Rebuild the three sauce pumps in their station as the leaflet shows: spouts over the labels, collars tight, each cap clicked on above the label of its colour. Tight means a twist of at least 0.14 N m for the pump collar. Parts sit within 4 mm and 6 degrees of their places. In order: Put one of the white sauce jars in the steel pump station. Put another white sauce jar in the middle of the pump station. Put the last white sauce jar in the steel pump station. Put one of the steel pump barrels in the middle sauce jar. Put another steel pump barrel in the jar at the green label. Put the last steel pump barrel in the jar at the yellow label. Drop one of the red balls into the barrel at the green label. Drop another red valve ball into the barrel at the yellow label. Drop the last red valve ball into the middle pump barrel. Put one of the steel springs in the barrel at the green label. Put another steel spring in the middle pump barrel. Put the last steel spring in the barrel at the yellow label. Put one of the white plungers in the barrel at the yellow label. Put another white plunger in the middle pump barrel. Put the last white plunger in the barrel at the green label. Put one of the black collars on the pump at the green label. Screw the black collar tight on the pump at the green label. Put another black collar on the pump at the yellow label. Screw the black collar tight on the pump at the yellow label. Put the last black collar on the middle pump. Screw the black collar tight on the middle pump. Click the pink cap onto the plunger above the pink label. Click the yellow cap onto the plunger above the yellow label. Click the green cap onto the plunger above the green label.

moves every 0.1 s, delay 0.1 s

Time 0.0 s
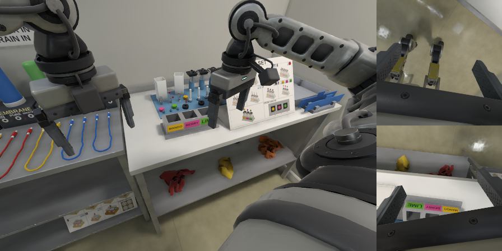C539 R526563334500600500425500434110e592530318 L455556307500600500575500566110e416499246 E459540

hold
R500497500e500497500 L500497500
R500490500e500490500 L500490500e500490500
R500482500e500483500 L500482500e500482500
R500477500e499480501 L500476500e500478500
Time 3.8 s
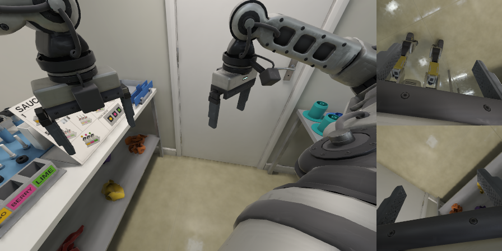C539 R526563334500600500425500434110e593529317 L456555307500600500575500566110e417499246 E459540

L499500499 B500500458
B500500467
R499500500 B500500475
B500500484
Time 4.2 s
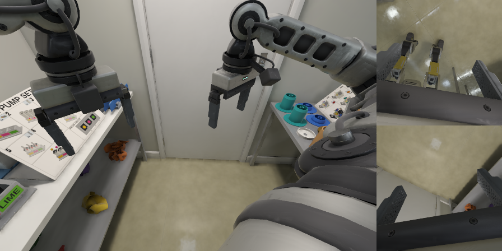C539 R526563334500600500425500434110e593529317 L456555307500600500575500566110e416499246 E459540

L499500500 B500500492
R499500500 B504500498
B513500501
B524500501
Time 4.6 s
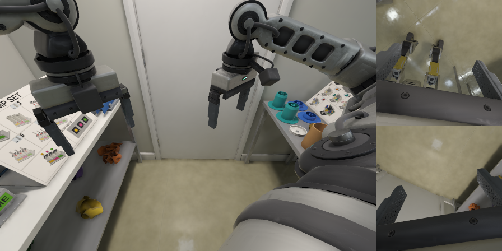C539 R526563334500600500425500434110e592530318 L455555307500600500575500566110e416499246 E459540

B535500500
B545500500
B553500500
L499501501 B560500500
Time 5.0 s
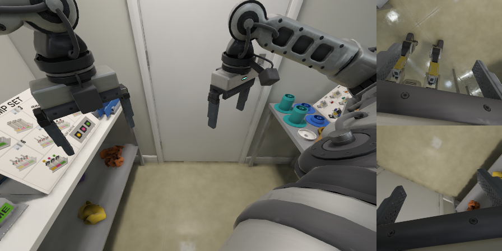C539 R525562334500600500425500434110e592530318 L455555307500600500575500566110e416499246 E459540

B565500500
B567500500
B568500500
B567500500
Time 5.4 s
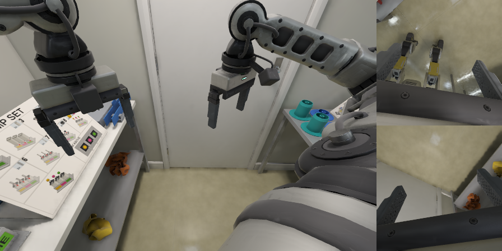C539 R526563334500600500425500434110e592530318 L455556307500600500575500566110e416499246 E459540

B565500500
B560500501
B554500501
B546500500
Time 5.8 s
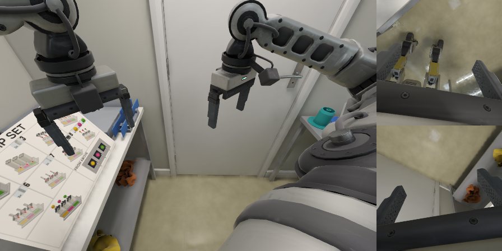C539 R526563334500600500425500434110e592530318 L455556307500600500575500566110e416499246 E459540

B537500500
B526500500
B516500500
hold
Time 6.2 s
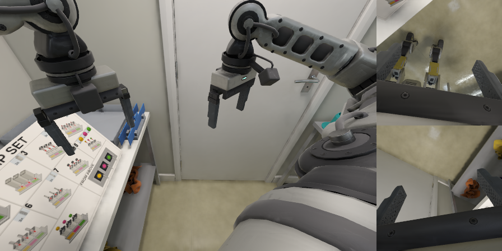C539 R526563334500600500425500434110e593530318 L455556307500600500575500566110e417499246 E459540

B500500504
B499500510
B500500517
B501500523
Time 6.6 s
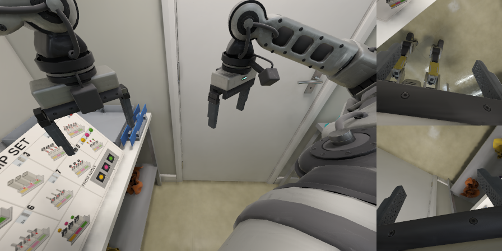C539 R525562334500600500425500434110e592530318 L455555307500600500575500566110e416499246 E459540

L499500500 B500500529
B500500535
R499500500 B500500540
B501500546
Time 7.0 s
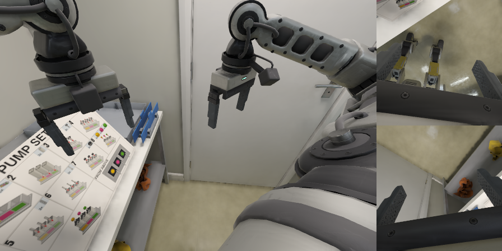C539 R525563334500600500425500434110e592530318 L455556307500600500575500566110e416499246 E459540

B500500551
B500500557
R500499499 L500500499 B500500561
B500500566
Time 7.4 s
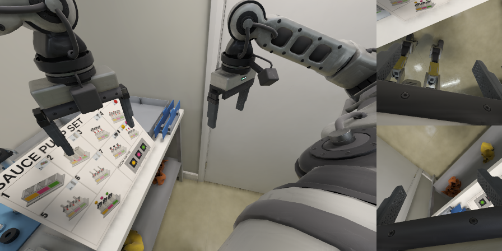C539 R525563334500600500425500434110e592531319 L455555306500600500575500566110e416499246 E459540

B500500569
L499500500 B500500573
B500500576
B500500580
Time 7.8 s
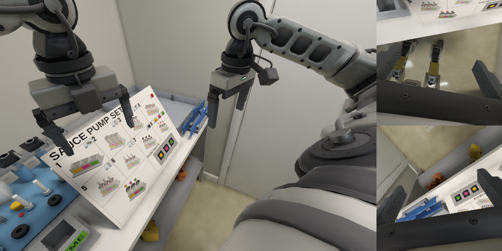C539 R525562334500600500425500434110e592531319 L455556306500600500575500566110e416499246 E459540

R499500500 B500500582
B500500584
B500500585
L500500499 B500500586
